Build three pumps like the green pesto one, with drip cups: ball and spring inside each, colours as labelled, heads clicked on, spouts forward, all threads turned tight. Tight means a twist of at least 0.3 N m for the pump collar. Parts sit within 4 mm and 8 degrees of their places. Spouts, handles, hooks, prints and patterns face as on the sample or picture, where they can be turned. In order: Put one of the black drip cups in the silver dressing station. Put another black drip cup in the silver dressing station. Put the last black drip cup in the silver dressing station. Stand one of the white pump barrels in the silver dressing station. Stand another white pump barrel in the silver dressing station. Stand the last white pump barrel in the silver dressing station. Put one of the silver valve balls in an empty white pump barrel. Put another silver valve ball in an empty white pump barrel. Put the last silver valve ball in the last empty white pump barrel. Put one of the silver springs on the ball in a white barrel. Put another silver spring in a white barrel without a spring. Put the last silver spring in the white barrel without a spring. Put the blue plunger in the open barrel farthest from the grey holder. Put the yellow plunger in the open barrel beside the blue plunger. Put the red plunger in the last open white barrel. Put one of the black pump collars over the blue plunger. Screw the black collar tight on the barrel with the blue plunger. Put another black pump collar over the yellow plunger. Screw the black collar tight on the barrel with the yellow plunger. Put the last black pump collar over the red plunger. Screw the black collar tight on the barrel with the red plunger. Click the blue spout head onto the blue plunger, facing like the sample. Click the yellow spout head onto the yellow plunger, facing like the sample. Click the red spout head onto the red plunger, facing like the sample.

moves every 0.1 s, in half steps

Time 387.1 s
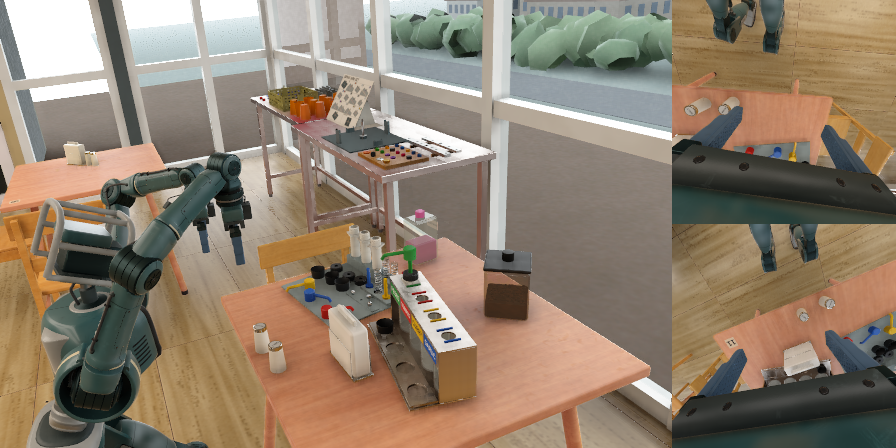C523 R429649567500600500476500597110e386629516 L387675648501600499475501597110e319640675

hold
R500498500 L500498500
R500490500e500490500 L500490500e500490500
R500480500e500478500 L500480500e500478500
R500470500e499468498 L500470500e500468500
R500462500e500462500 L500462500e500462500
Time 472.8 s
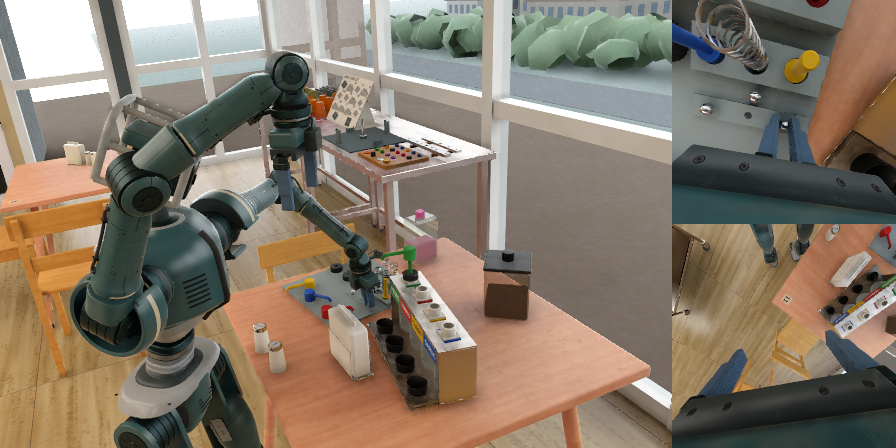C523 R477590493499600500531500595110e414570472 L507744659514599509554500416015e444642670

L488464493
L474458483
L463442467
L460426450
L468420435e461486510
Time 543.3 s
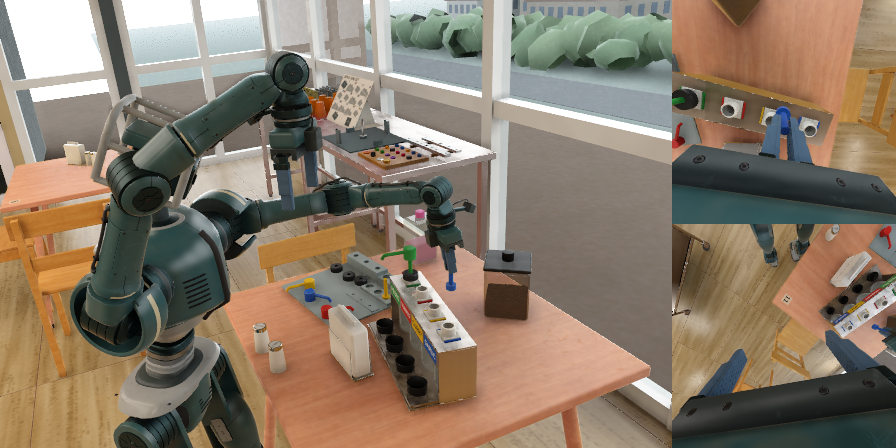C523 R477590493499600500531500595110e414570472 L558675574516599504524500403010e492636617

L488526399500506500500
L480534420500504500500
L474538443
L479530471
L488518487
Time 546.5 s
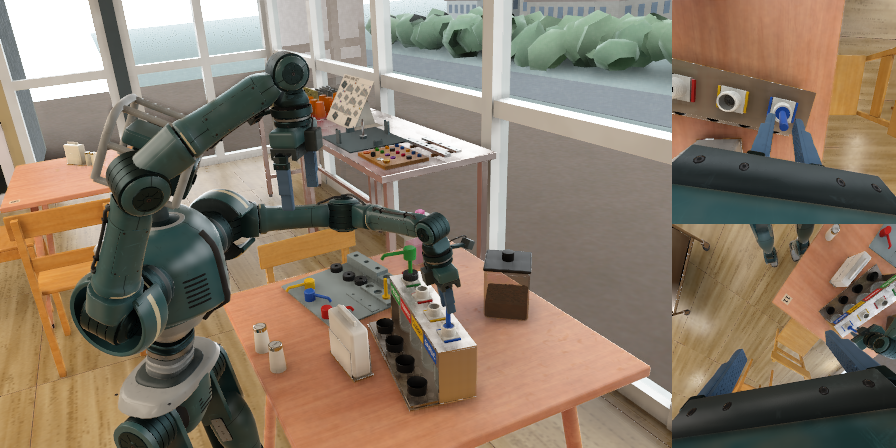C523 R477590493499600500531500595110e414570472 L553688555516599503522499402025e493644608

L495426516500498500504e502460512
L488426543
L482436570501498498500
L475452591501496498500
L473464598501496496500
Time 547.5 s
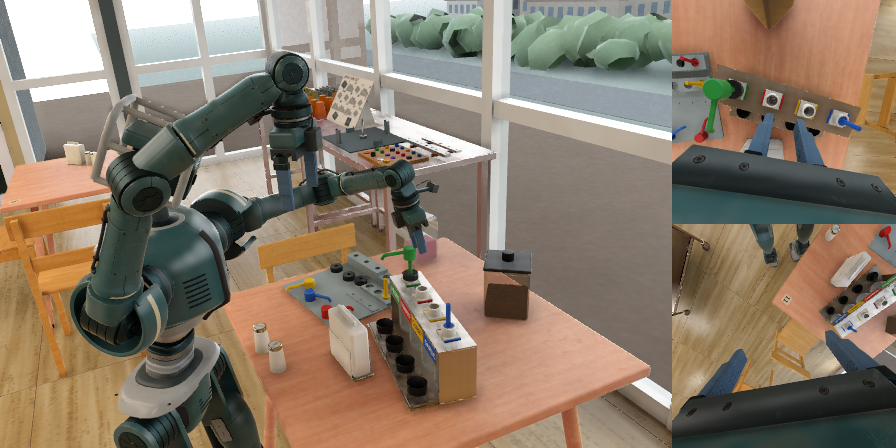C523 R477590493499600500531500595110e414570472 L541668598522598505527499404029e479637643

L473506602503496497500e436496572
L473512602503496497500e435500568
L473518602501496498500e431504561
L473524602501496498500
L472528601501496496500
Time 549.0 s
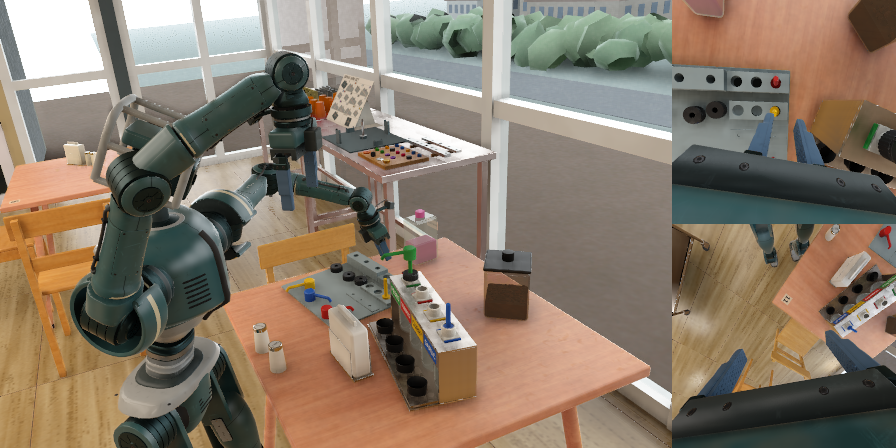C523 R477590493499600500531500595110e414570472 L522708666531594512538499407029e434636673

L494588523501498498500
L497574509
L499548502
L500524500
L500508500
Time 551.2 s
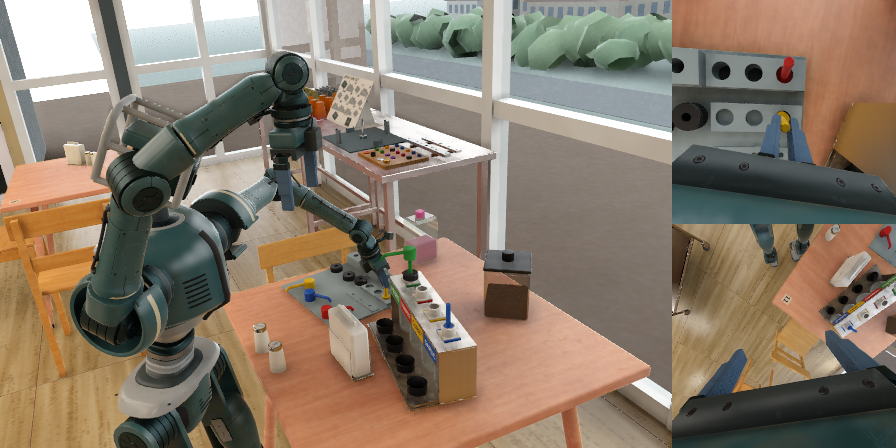C523 R477590493499600500531500595110e414570472 L522732668532594513538500408011e442640670

hold
hold
L500500500500500500497
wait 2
L500484500
L502468499
L507462502
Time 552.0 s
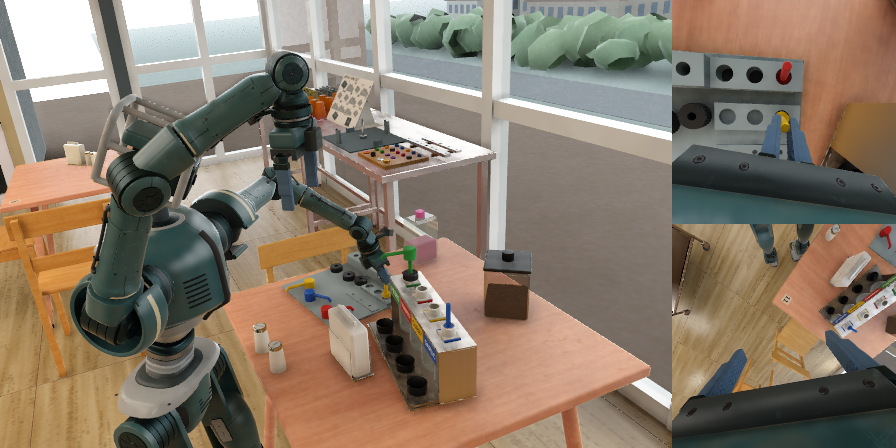C523 R477590493499600500531500595110e414570472 L522728668532594513538499408010e441639671

L516462504
L535446504
L552428501
L562416490
L564414478
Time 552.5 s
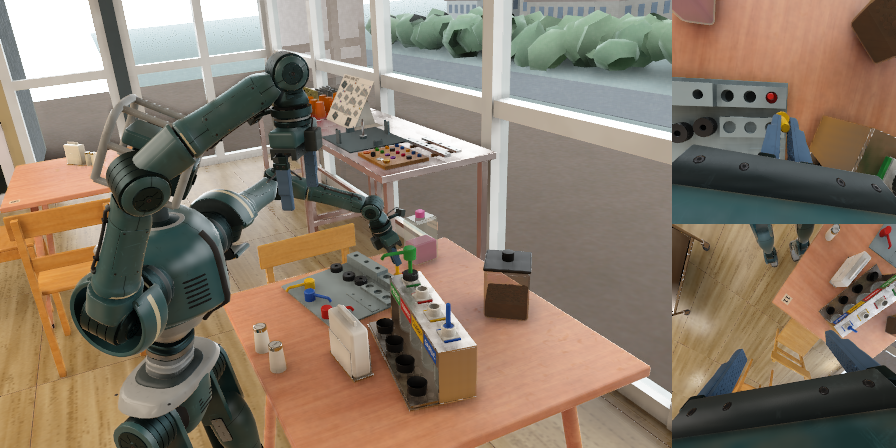C523 R477590493499600500531500595110e414570472 L533711667532594512538499408010e443639670

L564416464502500499500
L560420450e552504478
Re499496496 L554426436e554496473
L551430426
L543438416
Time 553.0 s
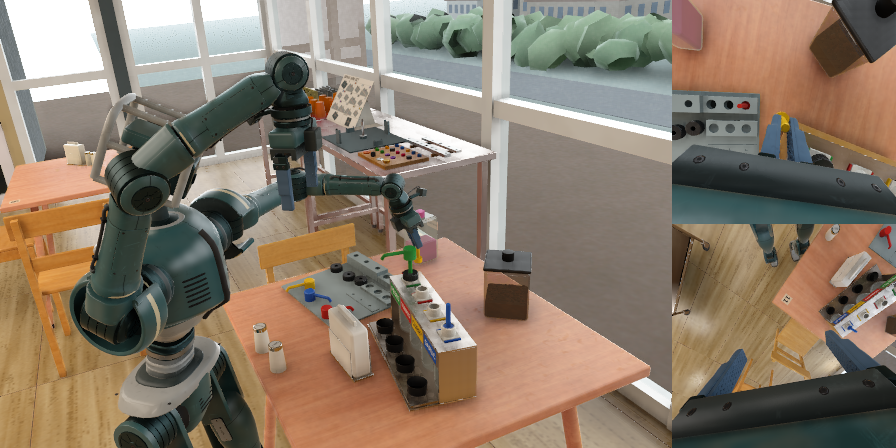C523 R477590493499600500531500595110e414569472 L548691651532594513538500407010e456640664

L537448409
L533454404
L530458399
L522466395
Re500502500 L517472392e550488451
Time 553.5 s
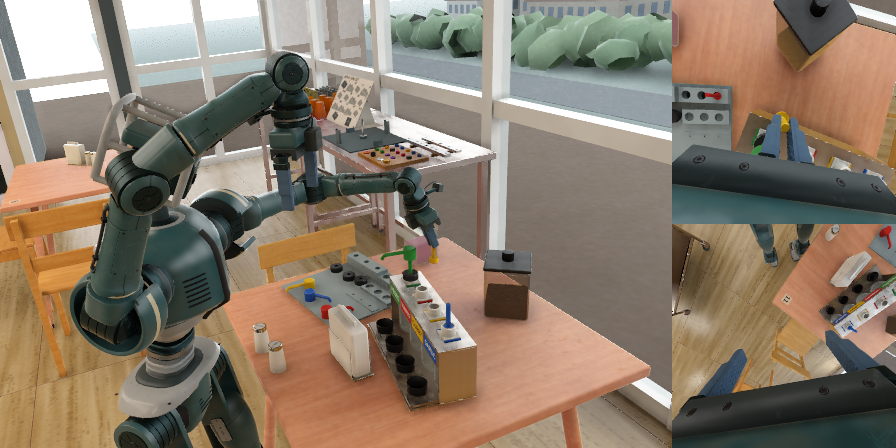C523 R477590493499600500531500595110e414569472 L556680625531594513538500407010e471639653

L512478390e547486448
L508484389
L499492387
L493498387
L483508390
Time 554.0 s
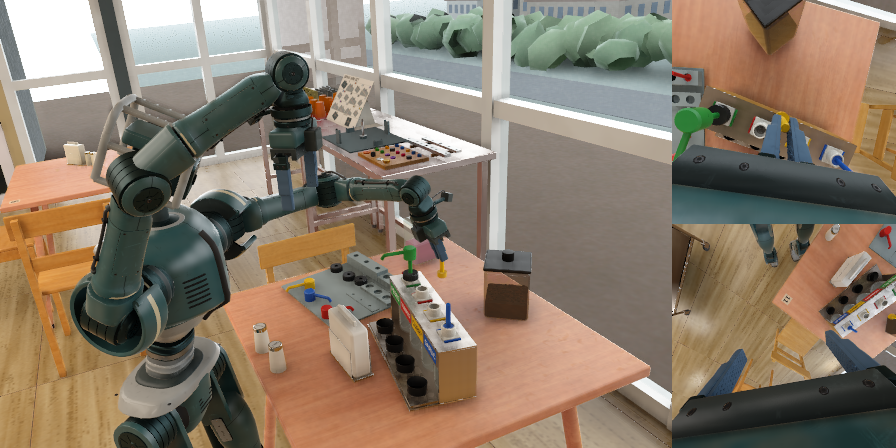C523 R477590493499600500531500595110e414570472 L556677595532594513538500407010e482637638

L475518397
L466530416e518508469
L464534442e508506485
L472526469
L484514488
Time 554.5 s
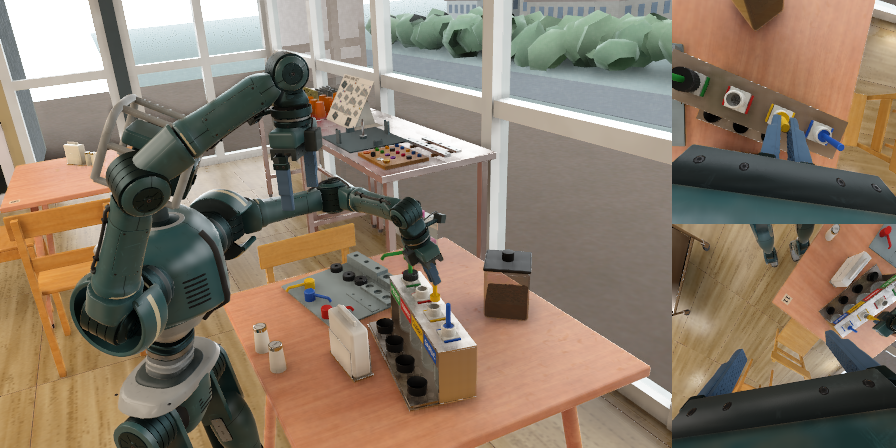C523 R477590493499600500531500595110e414570472 L548684579532594513538500407010e486639631

L493506496
hold
hold
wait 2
L501508502
L502516501500498500500
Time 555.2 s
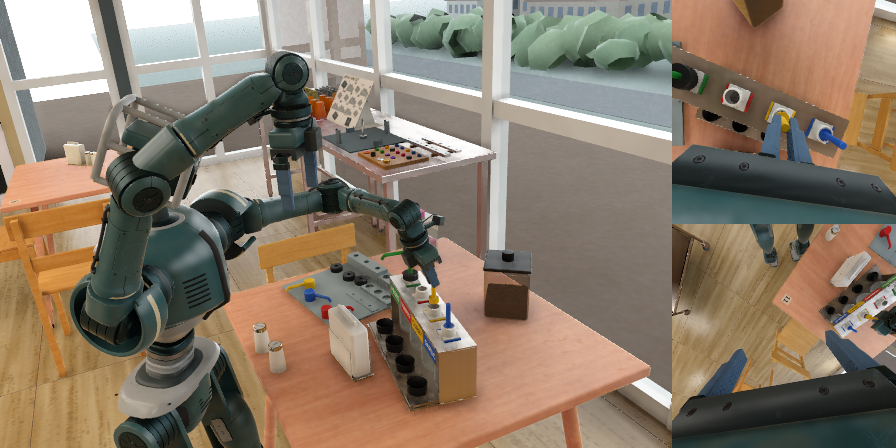C523 R477590493499600500531500595110e414570472 L548685578531594513538500407010e486640631

L502518501
L500514500
L500514500
L500516500
L500520500
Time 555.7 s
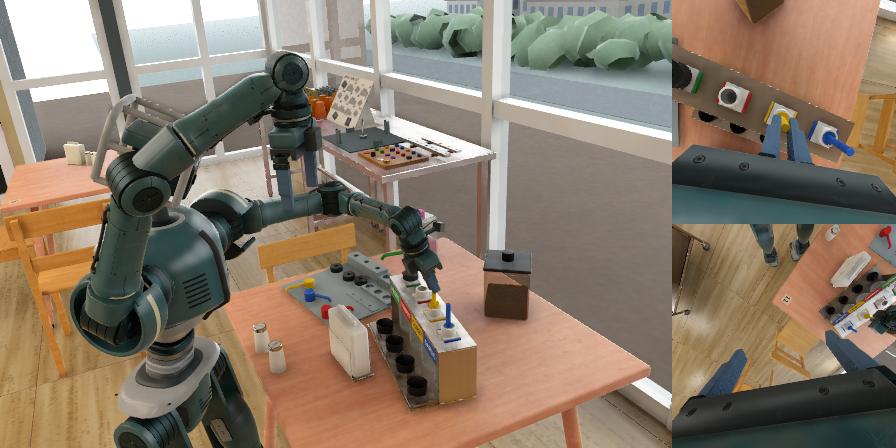C523 R477590493499600500531500595110e414570472 L548690579531594513539500408010e486641631

L500522500
L501522502
L502520501
L502514501
hold
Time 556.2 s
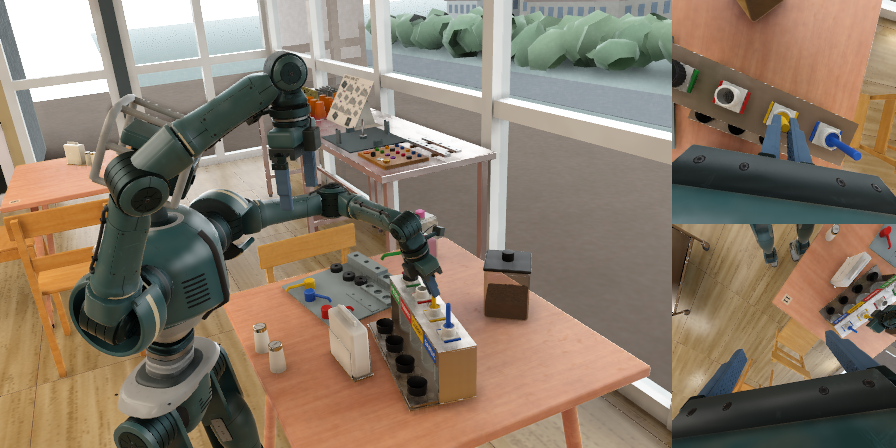C523 R477590493500600500531500595110e414570472 L548692579532594513539500408010e486643631

hold
L502508499
L500502500501500502515
hold
L501500498
hold
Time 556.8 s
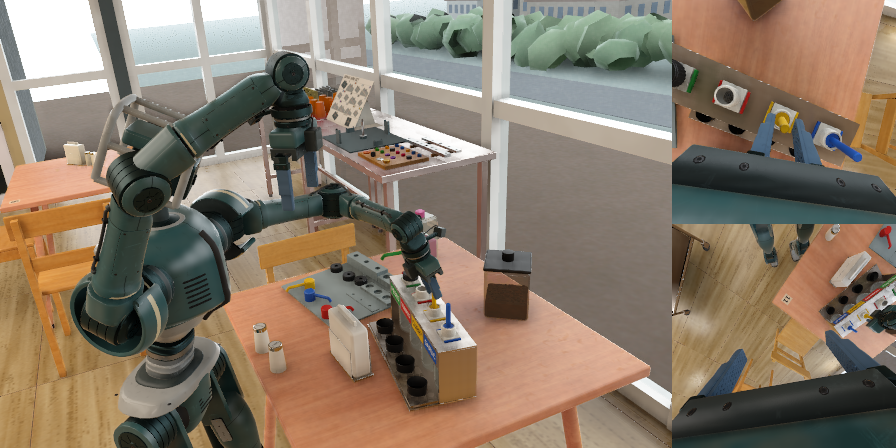C523 R477590493499600500531500595110e414570472 L548693578531594513539500408025e486643631

L500494500
L500482500
L501466502
L500440506
L499420517500498500504
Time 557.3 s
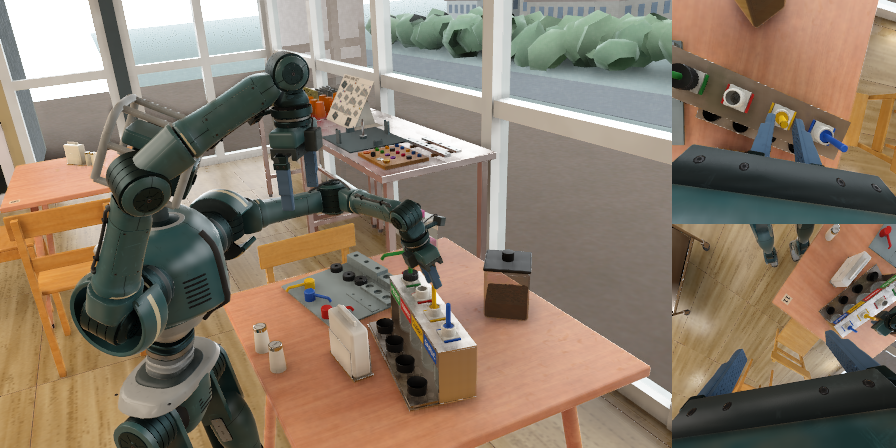C523 R477590493499600500531500595110e414570472 L548683579531594513539500408026e486640631

L495420545498498501500
L492436576499496502500
L488458598499496504500
L488474606497496505500
L489490608497496505500e452496563
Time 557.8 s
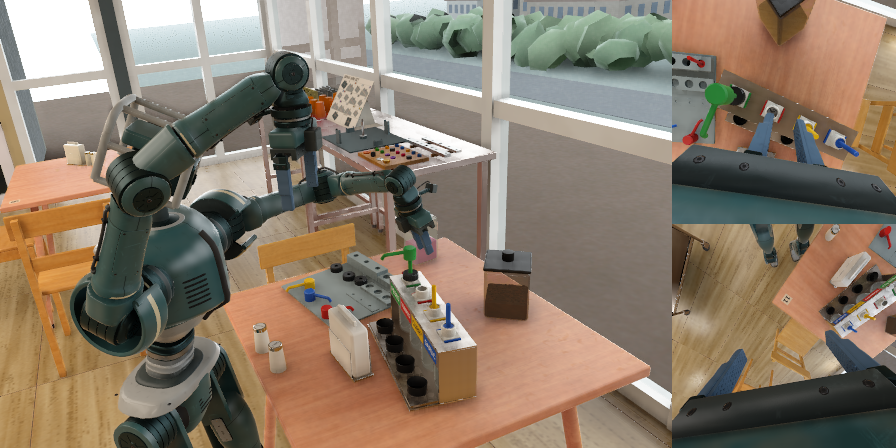C523 R477590493499600500531500595110e414570472 L546670601528595512542499409029e479636643

L490500610499494504500e452496556
L489508608499494504500
L489514608499496504500
L489522608497496505500
L488528606497496505500
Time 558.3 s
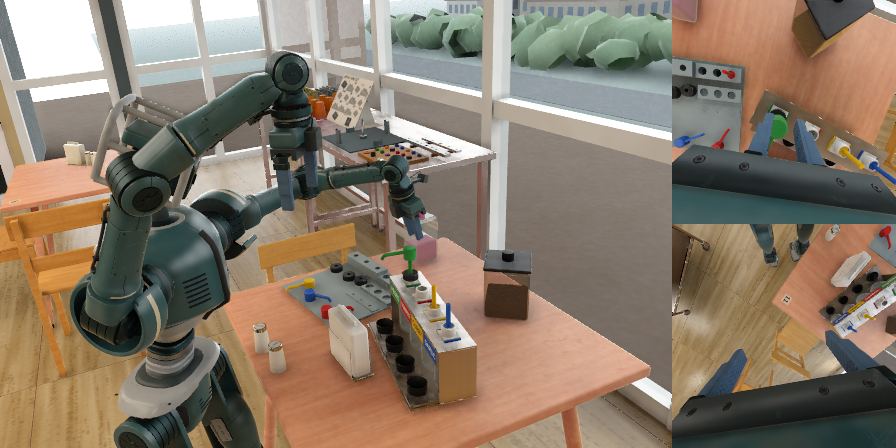C523 R477590493499600500531500595110e414570472 L543674630523597511546499411029e466637657

L488534604499496502500
L489540602499496502500
L490548599499494504500
L491554595497494505500
L489562589497496505500
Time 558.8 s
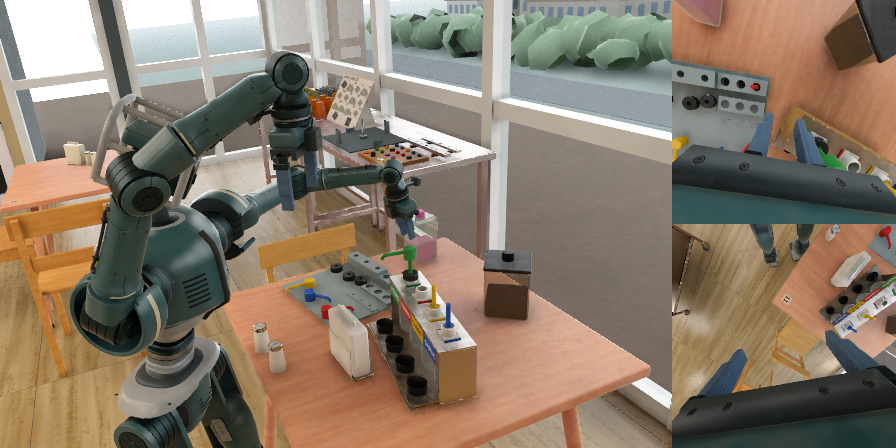C523 R477590493499600500531500595110e414570472 L540686657519598510550499413029e456639664

L490568585499496502500
L492578576499496502500
L491586567499496504500
L494594554497496505500
L496596541497496503500
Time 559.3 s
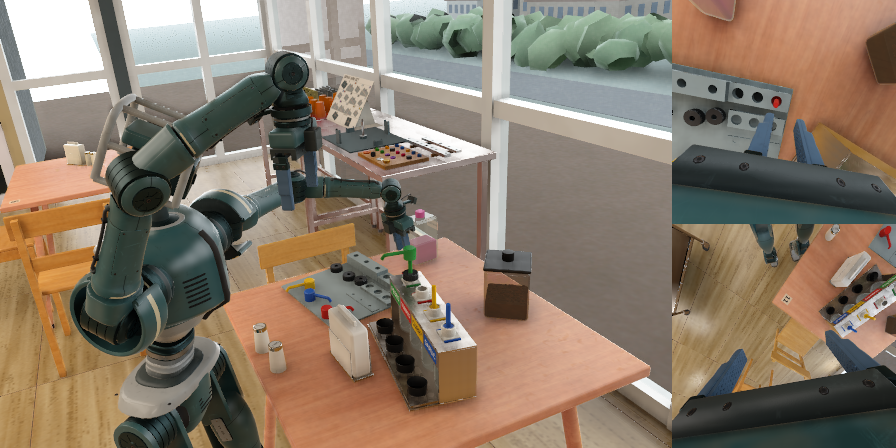C523 R477590493499600500531500595110e414570472 L537708675515598509553500415029e455642665

L496588526
L498576513500498500500
L500550506e514508492
L500526500
L500506500500500500500
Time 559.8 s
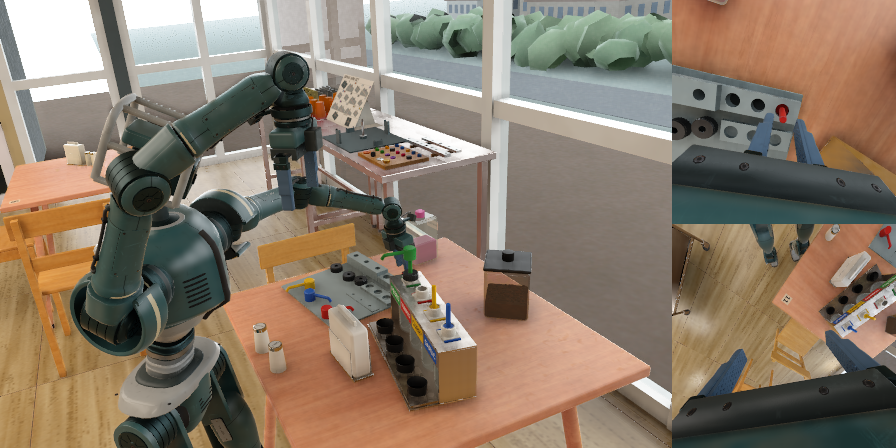C523 R477590493499600500531500595110e414570472 L537722677515598509554500416029e458645662

hold
hold
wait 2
L500510500
L500522500
L500534500
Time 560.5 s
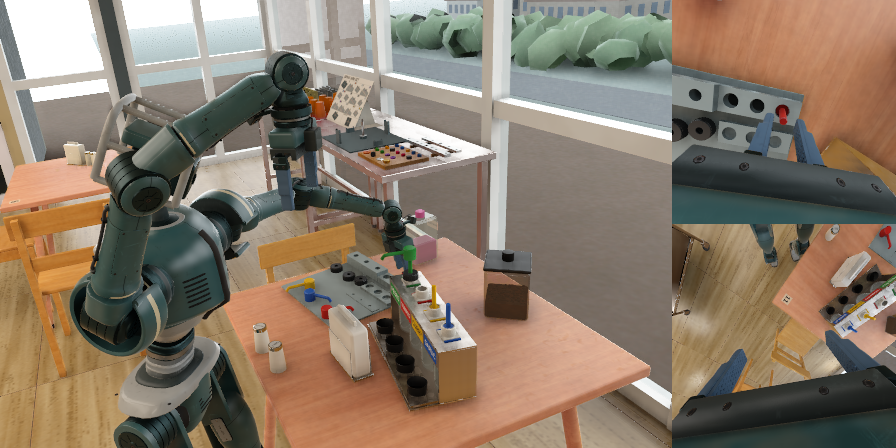C523 R477590493499600500531500595110e414570472 L537725677515598509554500416029e459646662

L500538500500498500488
L500534500
L499528498
L499516498
L500508500
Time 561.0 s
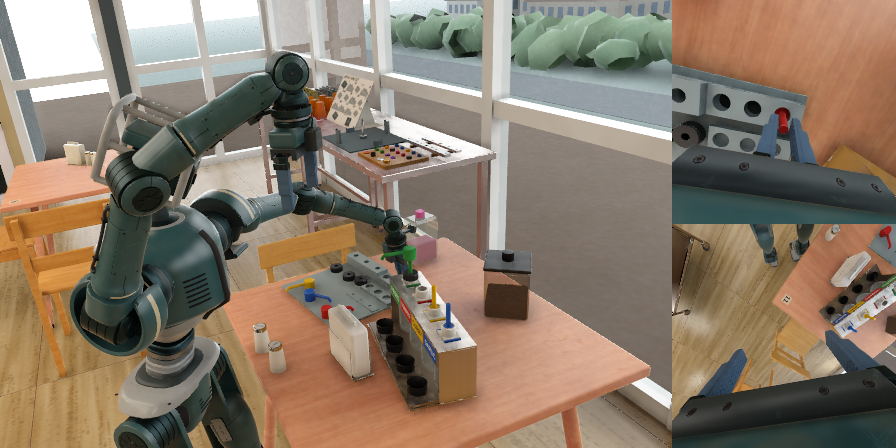C523 R477590493499600500531500595110e414570472 L537732677515598509554500416017e461649660

hold
hold
L500500500
L500500500500500500491
hold
hold
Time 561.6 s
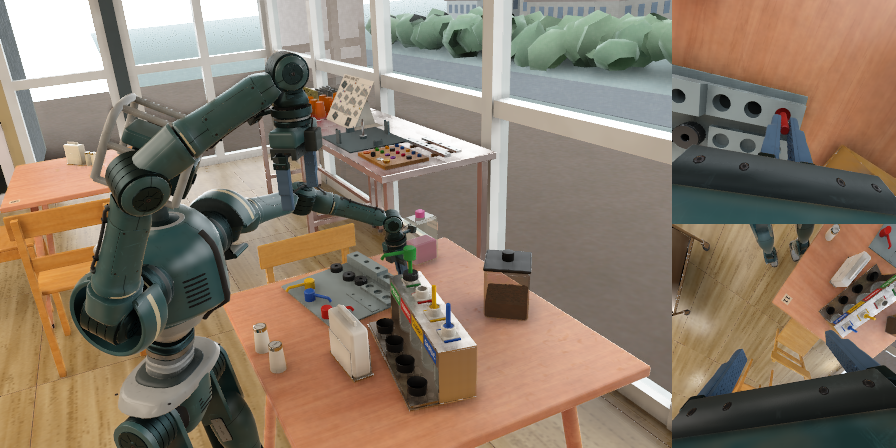C523 R477590493499600500531500595110e414570472 L537732677515598509554500416010e461649660

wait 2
L500500500500502500497
hold
L500500500500500500500
hold
L500492500
L500478500
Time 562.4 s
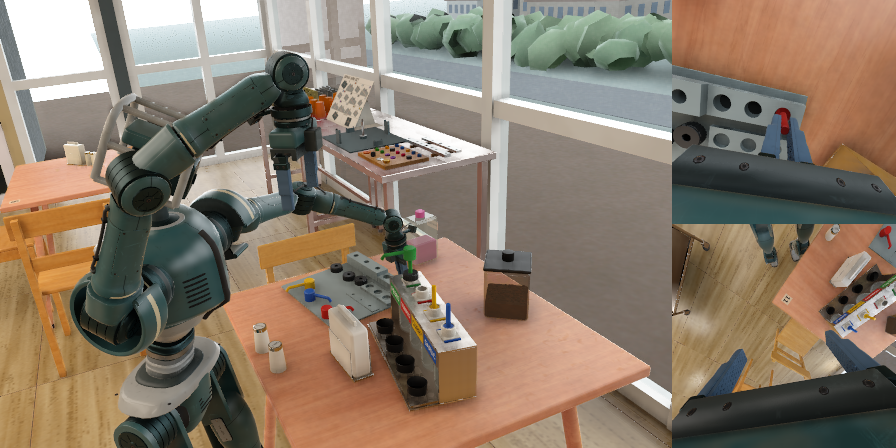C523 R477590493499600500531500595110e414570472 L537731677515598509554500416010e461649660

L500462500
L500454500
L506446498500498500500
L515440493500494500500
L521428481500490500500
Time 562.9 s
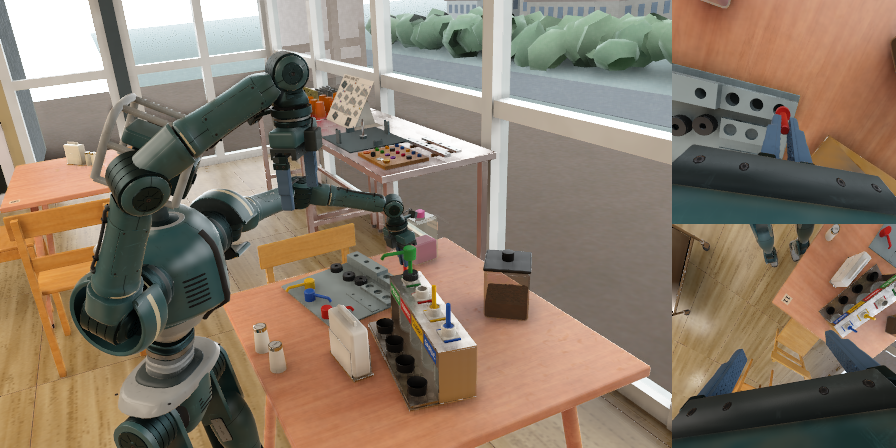C523 R477590493499600500531500595110e414570472 L539717676515598509556500417010e459645662

L525418465500484500500
L527414450500480500500
L528418439501478502500
L525424432501478502500e526480482
L523430424500478500500e530478481
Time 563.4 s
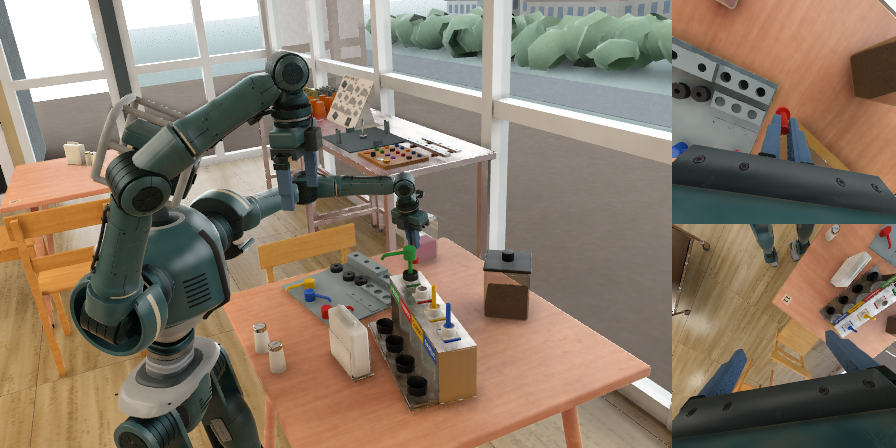C523 R477590493499600500531500595110e414570472 L546696661512599512571500429010e463641659

L520434421500478500500
L518440415500478500500
L517444413500478500500
L514450410500478500500
L511454407500478500500
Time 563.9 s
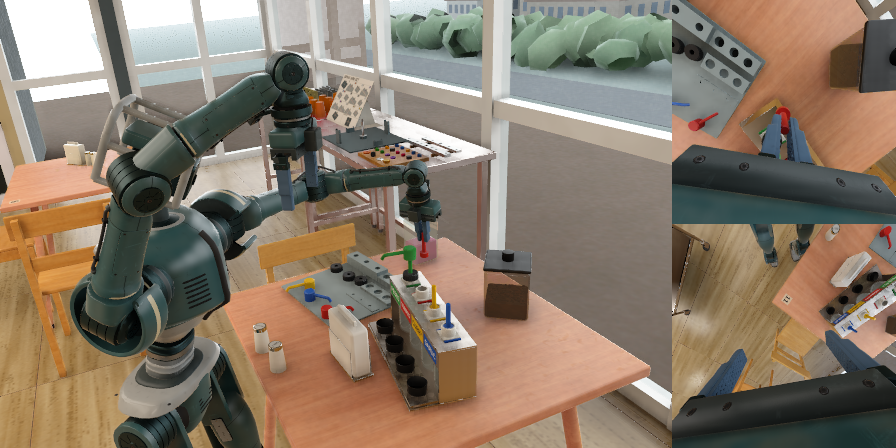C523 R477590493499600500531500595110e414570472 L550681638510599514583500445010e472637651

L508460403500478500500
L503468401500478500500
L498478398498478501500e533486457
L490494399498480501500
L479514404500480500500
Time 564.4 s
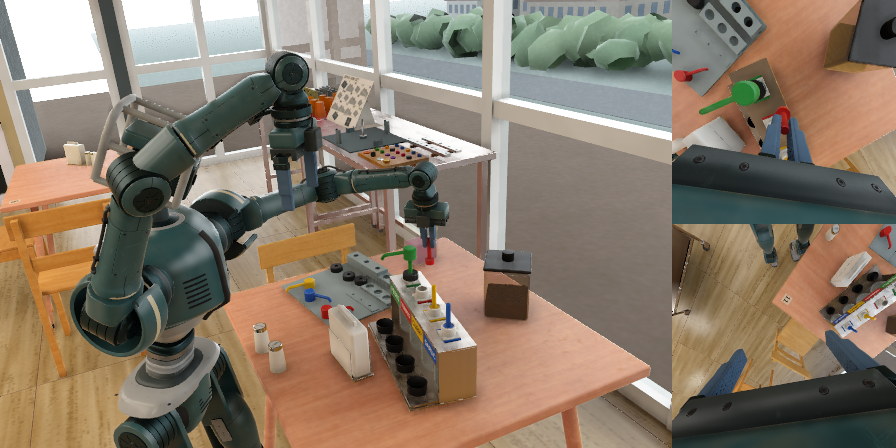C523 R477590493499600500531500595110e414570472 L550675614507599515592500460010e481634640

L471532425500482500500
L467544454498488501500
L470542478498494501500
L481528493
L493512498
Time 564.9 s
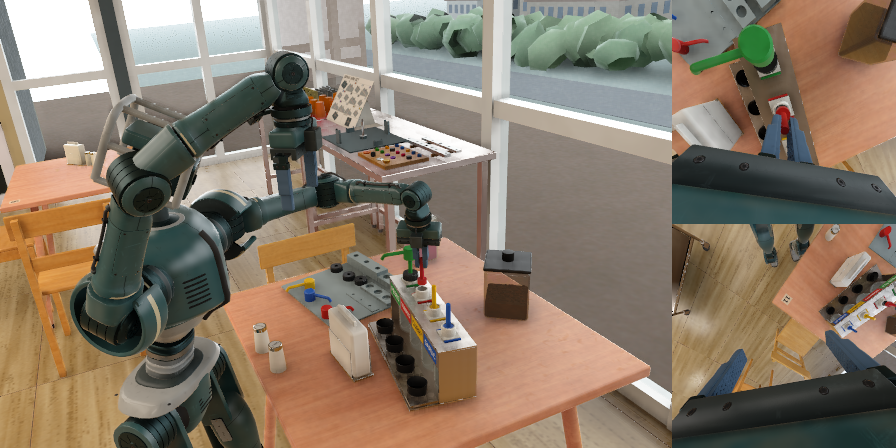C523 R477590493499600500531500595110e414570472 L543684603505599516595500469010e481638640

L498504501
hold
L500500500
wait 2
L500506500500498500500
L500514500500496500500
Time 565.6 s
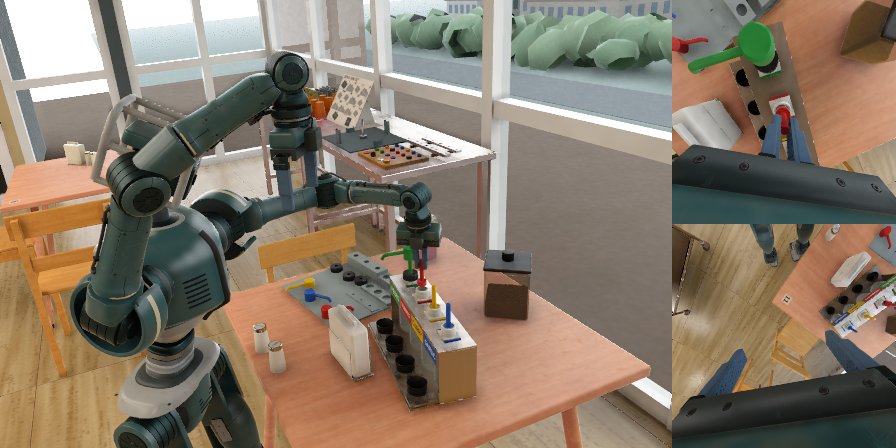C523 R477590493499600500531500595110e414570472 L543685603505599515595500470010e481639640

L500516500
L500514500
L500516500
L498518501
L498520501
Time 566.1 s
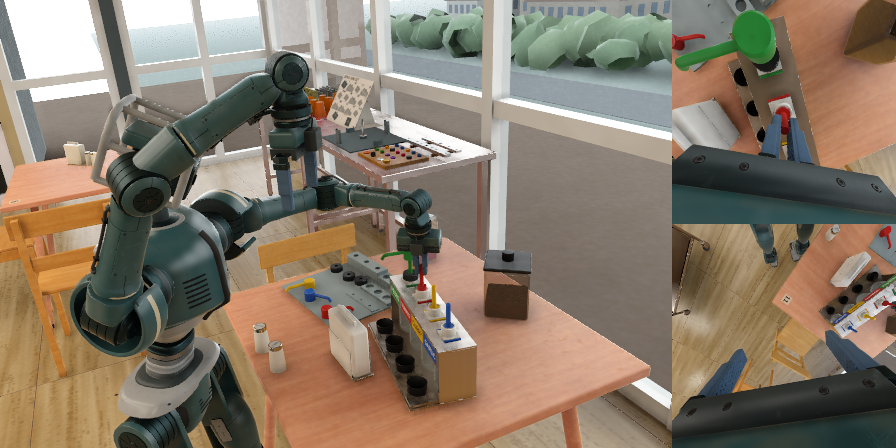C523 R477590493499600500531500595110e414570472 L543690603505599515596500471010e481640640

L500522500
L500522500
L500520500
L501514502
hold
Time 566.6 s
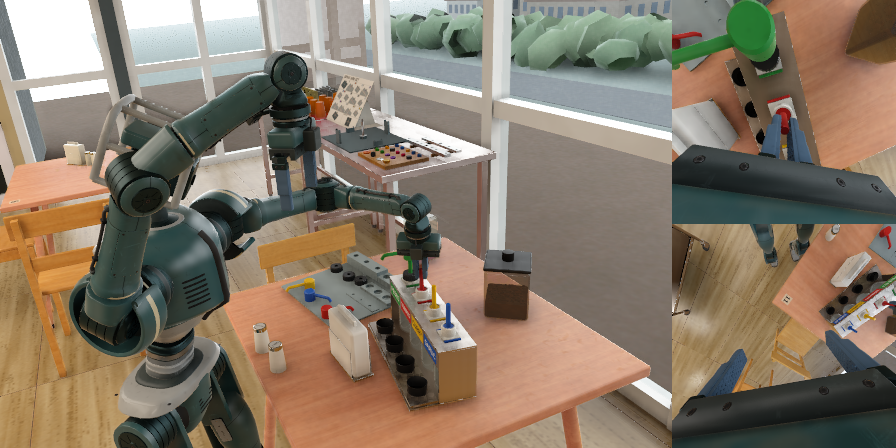C523 R477590493500600500531500595110e414570472 L543692603506599516596499471010e481641640

hold
hold
L500508500
L500502500501500502516
hold
hold
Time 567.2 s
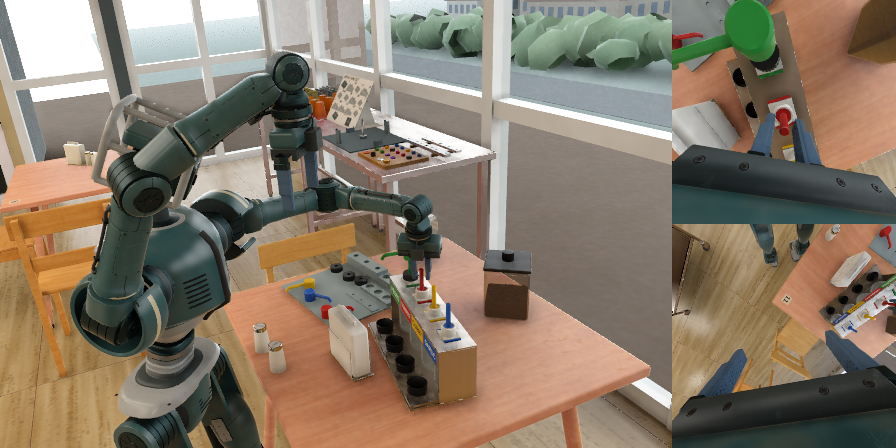C523 R477590493499600500531500595110e414570472 L543693603504599516596501471026e481642640

L499496498
L499494498
L502484499e499484502
L501466502e500480500
L498438507500498500500
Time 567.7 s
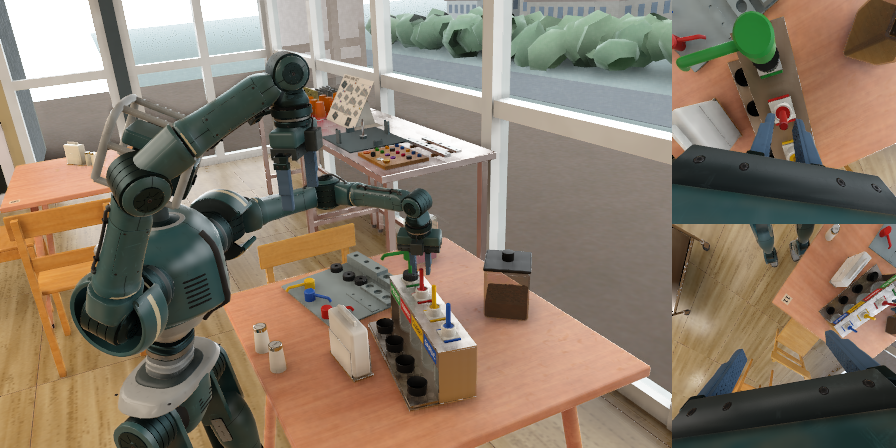C523 R477590493499600500531500595110e414570472 L543687603504599516596500471026e481639640

L494418514500494500532
L484422538498484501500
L472442565496476501500
L463470584496470501500
L458492596496468499500
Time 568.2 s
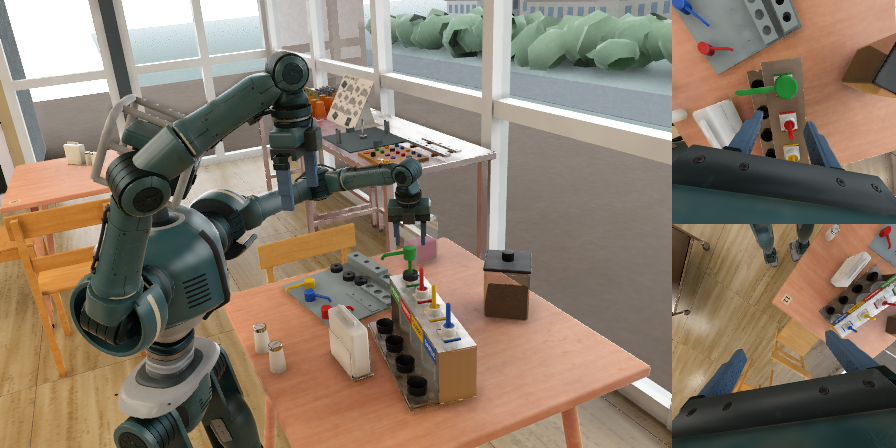C523 R477590493499600500531500595110e414570472 L536672617502599514599500490058e475635648

L456510597496466501500
L458520596496466501500
L460530594496466501500
L460536594496466499500
L461540591496466499500
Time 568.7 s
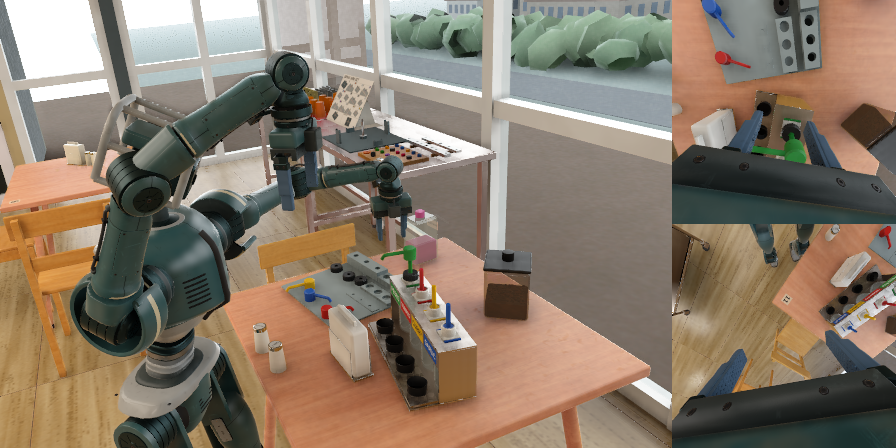C523 R477590493499600500531500595110e414570472 L525679643498600510598500521058e459638662

L462544589496466499500
L464548588498466499500
L464552586498468499500
L463554584496468499500
L465558584495466497500
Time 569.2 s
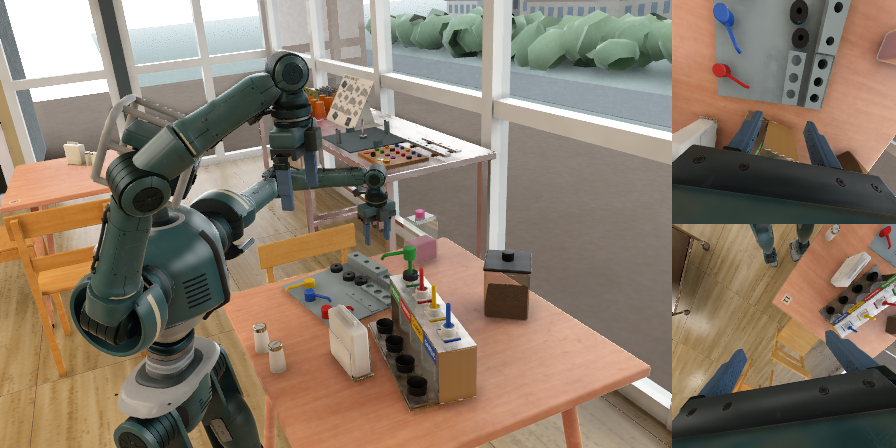C523 R477590493499600500531500595110e414570472 L515693666497600505587500550058e444638670

L466562581497466497500
L468564579497466497500
L468568574498468499500
L470572572498468499500
L472576567497466497500
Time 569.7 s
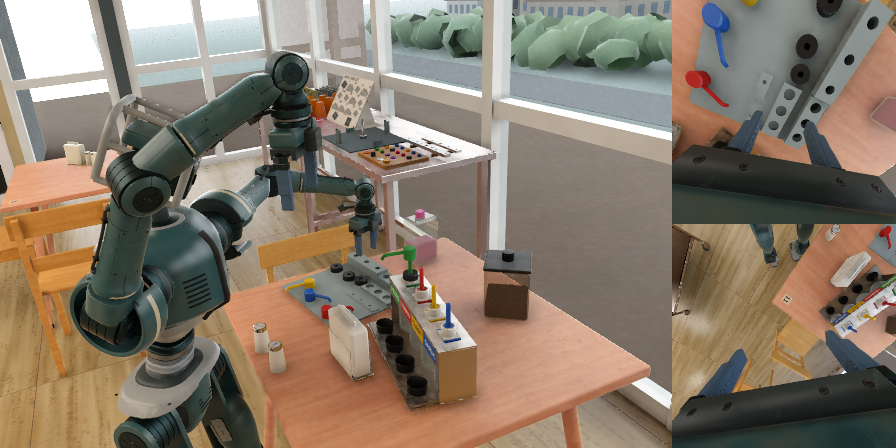C523 R477590493499600500531500595110e414570472 L507711686498600502568500574058e437637672

L474580564497466497500
L478586557497468497500
L481590548499470496500
L485582532499478498500
L491568519499488498500
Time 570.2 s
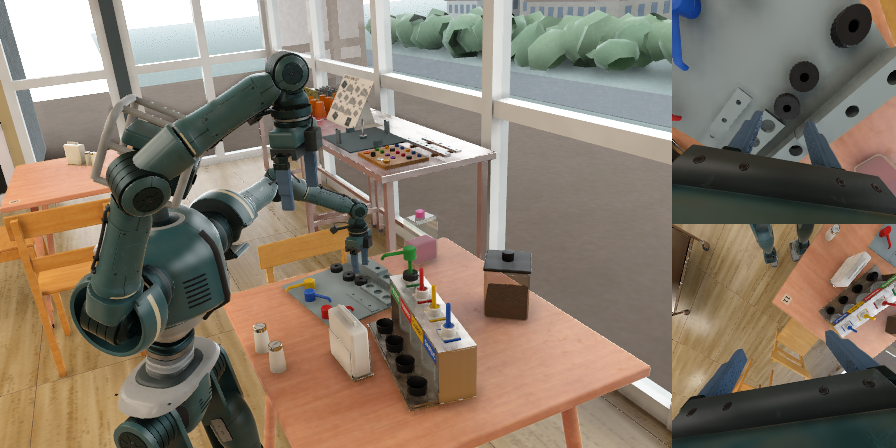C523 R477590493499600500531500595110e414570472 L502732699500600500547500588058e442640670

L497546509
L499524502
L499508498
L500502500
hold
L500500500
hold
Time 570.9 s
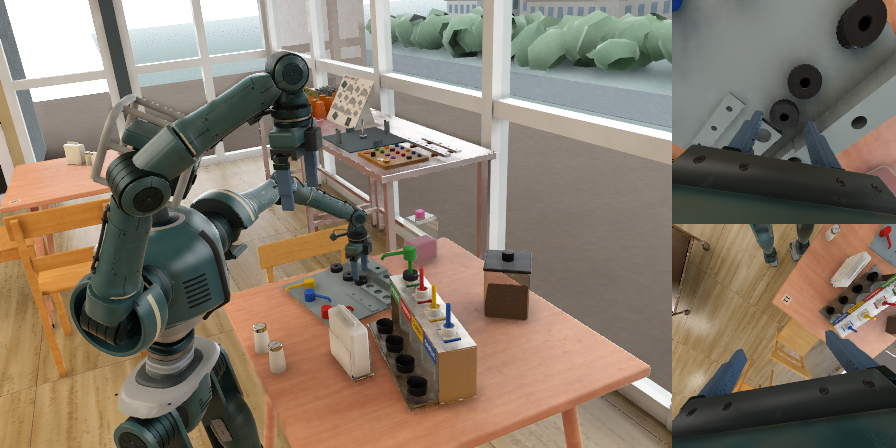C523 R477590493499600500531500595110e414570472 L501737700501600500546500589058e445643669

hold
L500510500
L500520500
L500526500
L500526500501498502492
L500522500
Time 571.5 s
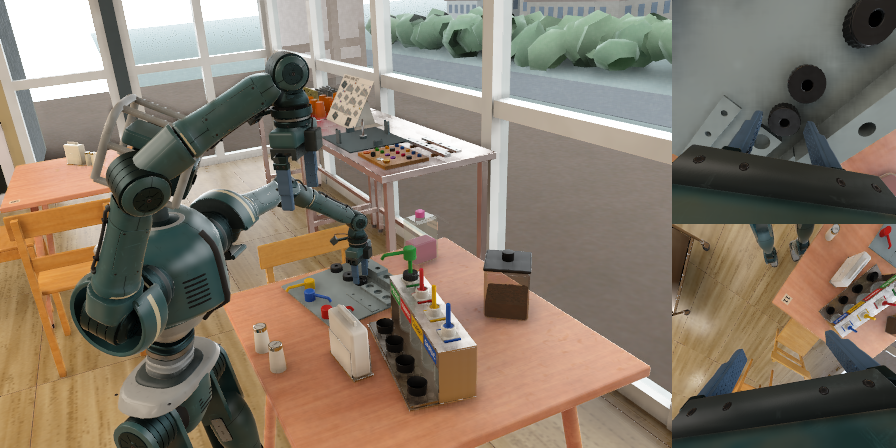C523 R477590493499600500531500595110e414570472 L501742700501600500546500589058e448645668

L499516498500500500500
L500510500
L500506500
L500504500
hold
